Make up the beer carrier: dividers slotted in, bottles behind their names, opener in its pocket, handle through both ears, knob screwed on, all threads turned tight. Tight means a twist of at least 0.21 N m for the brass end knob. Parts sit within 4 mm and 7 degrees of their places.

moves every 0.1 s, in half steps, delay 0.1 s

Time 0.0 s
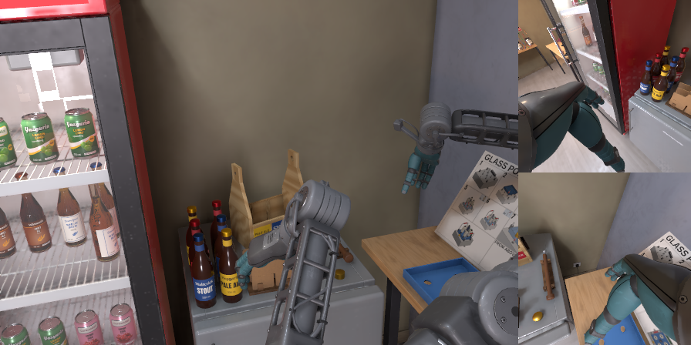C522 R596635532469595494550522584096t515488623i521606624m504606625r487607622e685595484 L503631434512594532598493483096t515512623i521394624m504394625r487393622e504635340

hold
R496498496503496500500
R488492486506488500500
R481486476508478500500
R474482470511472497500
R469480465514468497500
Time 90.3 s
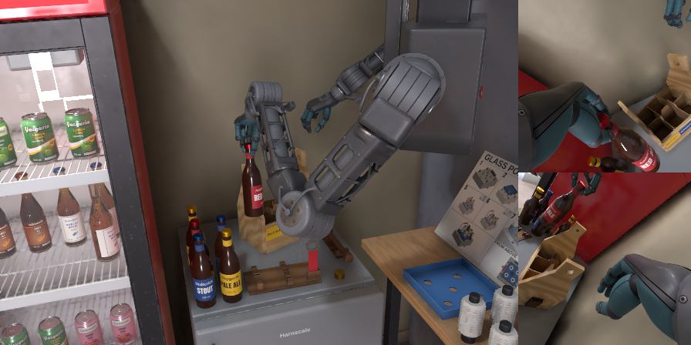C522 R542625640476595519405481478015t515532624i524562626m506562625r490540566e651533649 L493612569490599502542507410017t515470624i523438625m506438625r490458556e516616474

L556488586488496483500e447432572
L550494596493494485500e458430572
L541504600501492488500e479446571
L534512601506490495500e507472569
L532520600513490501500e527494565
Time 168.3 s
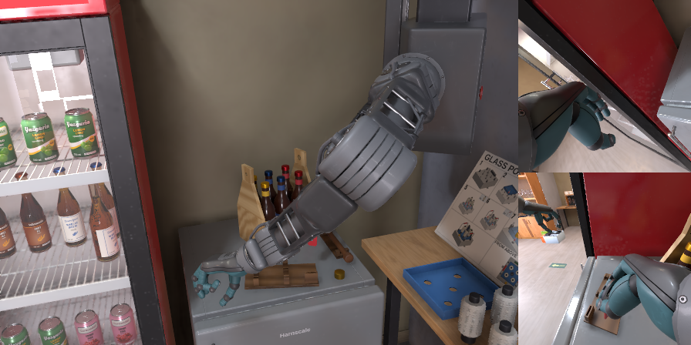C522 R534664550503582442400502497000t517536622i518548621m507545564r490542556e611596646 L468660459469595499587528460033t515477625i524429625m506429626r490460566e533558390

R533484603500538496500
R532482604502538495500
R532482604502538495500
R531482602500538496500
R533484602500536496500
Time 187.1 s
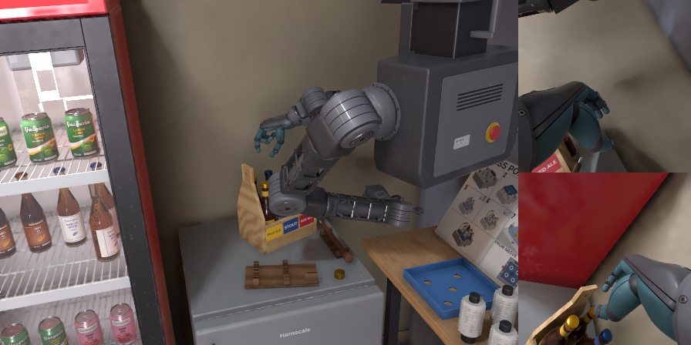C522 R499625589470595508408469524016t515525625i515569625m506543574r490540566e619602616 L590680595495575565520565426045t514483625i524423625m506423626r490460566e511633527

L484490500477514507500
L482490499472516509500
L484488500470518508500
L485486498468520507500e457454514
L483486497468520507500e458450517
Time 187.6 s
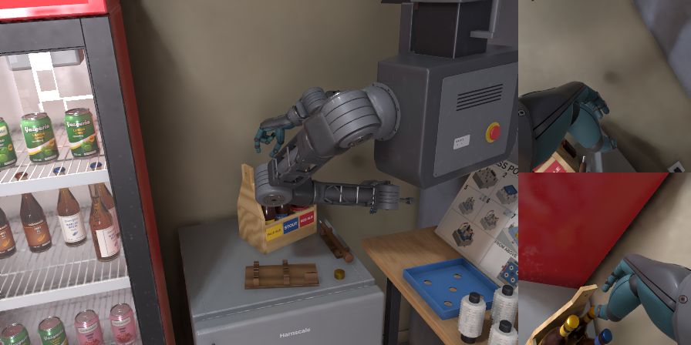C522 R499625589470595508408469524016t515525625i515569625m506543574r490540566e619602615 L586677594498589546503546411045t514483625i524423625m506423626r490460566e501624529

L482486499468520507500e462450517
L482488499468520507500e468452516
L482486499467520509500e473448519
L483488497467520509500e476448521
L482490494470522508500e478448517
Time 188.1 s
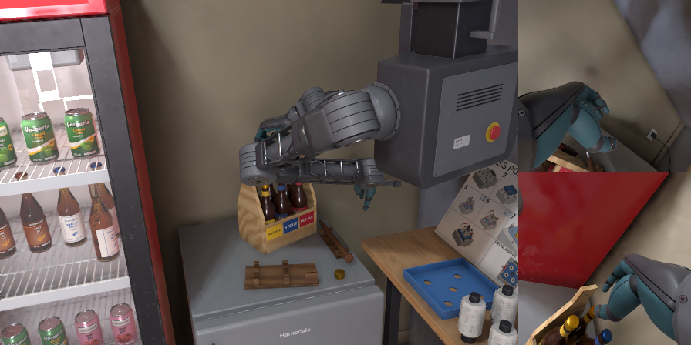C522 R499625589470595508408469524016t515525625i515569625m506543574r490540566e619602616 L582674593496598520483519403045t514483625i524423625m506423626r490460566e493611533

L477496480473524507500e471450506
L472500465476528505500e465450493
L467510446480532502500e457458475
L461518433486534501500e451464457
L455526418491536499500e446466443
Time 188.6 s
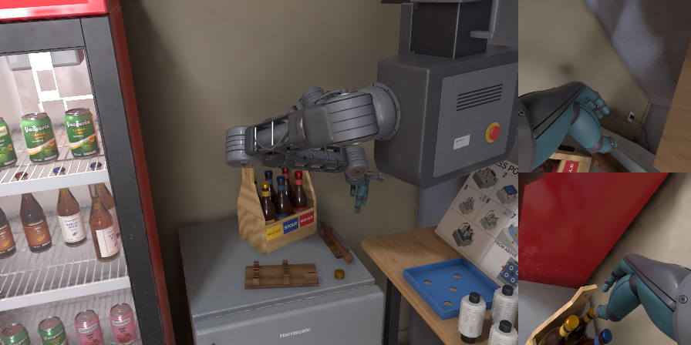C522 R499625589470595508408469524016t515525625i515569625m506543574r490540566e619602616 L574676581494600502457499410045t514483625i524423625m506423626r490460566e483599530

L455530411497538498500e447470432
L453532405498538496500e450470427
L455532406498538496500
L454532408498538496500
L454532408498538496500e469474426
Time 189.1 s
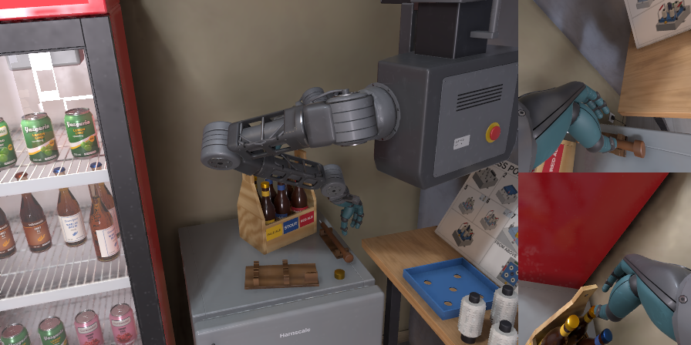C522 R499625589470595508408469524016t515525625i515569625m506543574r490540566e619602616 L562684557497600501429499430045t514483625i524423625m506423626r490460566e471592511

L454530408498536496500e475482420
L459528416497534498500e480484431
L468522432497528498500e489482456
L475516455498520499500e493482477
L486508476
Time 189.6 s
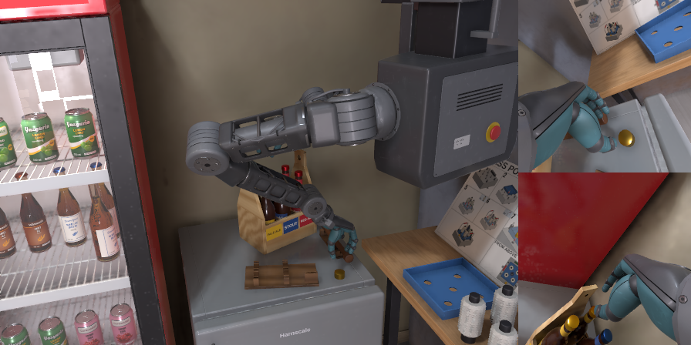C522 R499625589470595508408469524016t515525625i515569625m506543574r490540566e619602615 L553690539500600500413500450045t514483625i524423625m506423626r490460566e467588497

L496504491
hold
L501500503500502500500
hold
hold
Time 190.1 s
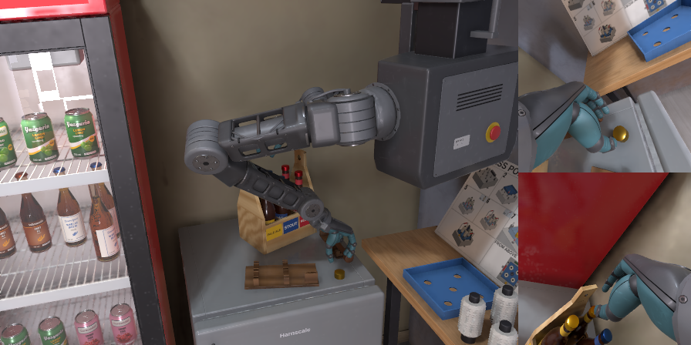C522 R499625589470595508408469524016t515525625i515569625m506543574r490540566e619602616 L552691537500600500412500453045t514483625i524423625m506423626r490460566e466586496

L501520498
L502542497501500498500e506540485
L502554497
L500556496t501493500i500505500m500506500
L499550502
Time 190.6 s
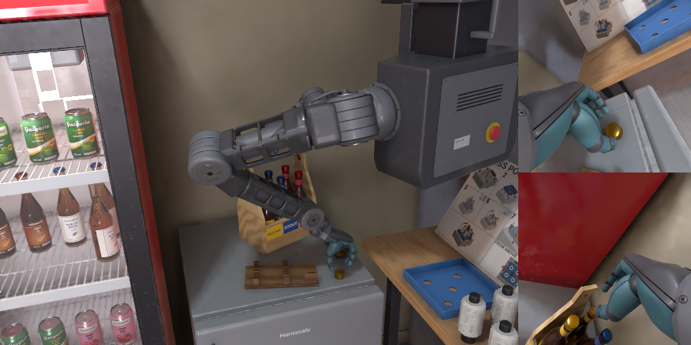C522 R499625589470595508408469524016t515525625i515569625m506543574r490540566e619602616 L552700537501600501412501453043t515482625i524424625m506424626r490460566e468595495

L500542500t500494500i500505500m500506500
L500524500t500495500i500505500m500506500
Lt500496500i500505500m500506500
Lt500495500i500505500m500506500
Lt500494500i500505500m500501500
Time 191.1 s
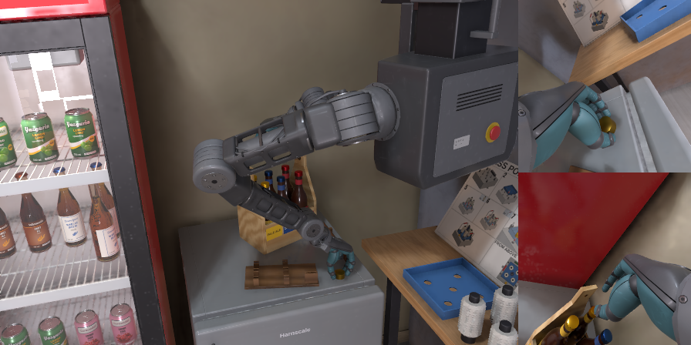C522 R499625589470595508408469524016t515525625i515569625m506543574r490540566e619602616 L553706537501600501412501453028t515476625i524433625m506433626r490460566e470599495

Lt500499499i500505500
Li500503500m500500499
Lt500490498i499504499m500506498r500500499
Lt501481496i499506498m500509497r500500497
Lt502475493i498509497m499511496
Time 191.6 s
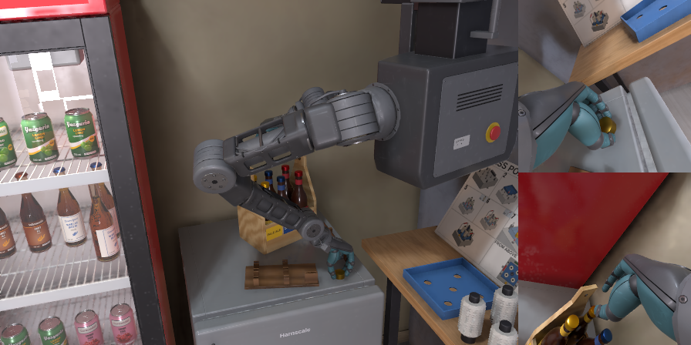C522 R499625589470595508408469524016t515525625i515569625m506543574r490540566e619602616 L553706537501600501412501453025t515475625i524435626m506435625r490460566e470599495

Lt502477493r500500497
Lr500500497
Lr500500497
L500500500i499510497r500500497
L500488500
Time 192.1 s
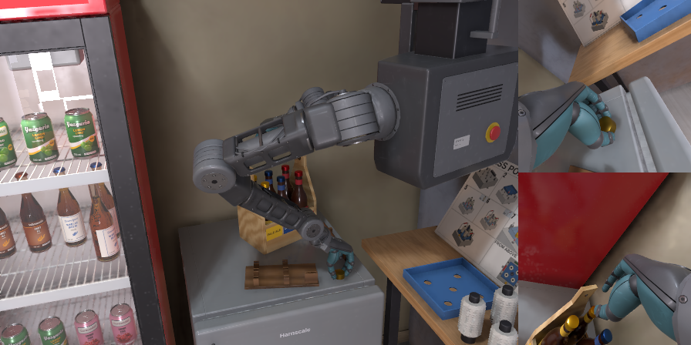C522 R499625589470595508408469524016t515525625i515569625m506543574r490540566e619602616 L552706537501600501412501453023t515473624i524435625m506435625r490460560e470598495

L500472500r500499497
L499456502t502482495i498509497m500509497
L500450500t502485496i499507498m500507497r500499498
L502456501t502483496i499508498m500508497r500499499
L502466501t502481494i499509497m500509496r500499499
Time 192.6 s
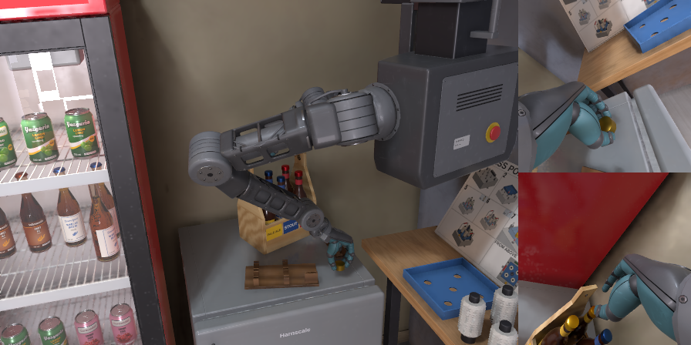C522 R499625589470595508408469524016t515525625i515569625m506543574r490540566e619602616 L552696537501600501412501453024t515474624i524435625m506435625r490459557e467592494

L500482500t501479494i498510497m500510496r500499499
L500494500r500499499
hold
hold
Le500508484
Le502518469
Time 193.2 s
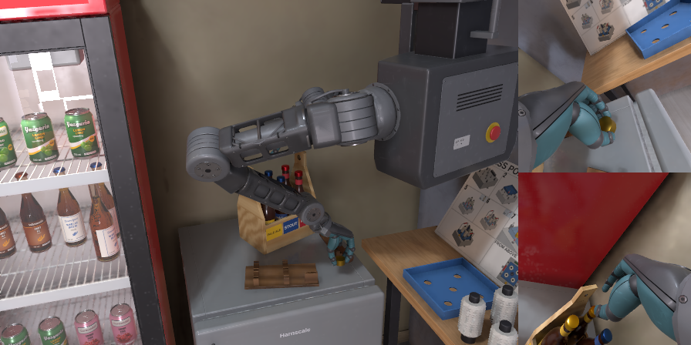C522 R499625589470595508408469524016t515525625i515569625m506543574r490540566e619602616 L552694537501600501412501453023t515473624i524435625m506435625r490457556e467591492

Le503522460
Le505524459
Le505522459
L498500499e508522458
L499500497e510524459
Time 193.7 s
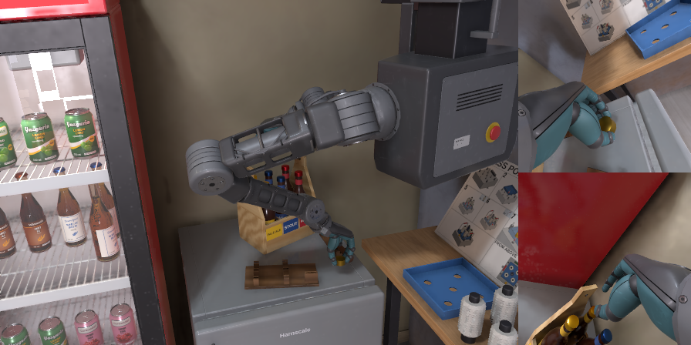C522 R499625589470595508408469524016t515525625i515569625m506543574r490540566e619602616 L552694537501600501412501453023t515473624i524435625m506435625r490457556e468597482

Le512524460
Le512524463
L500500500e514522464
Le516524465
Le516524465
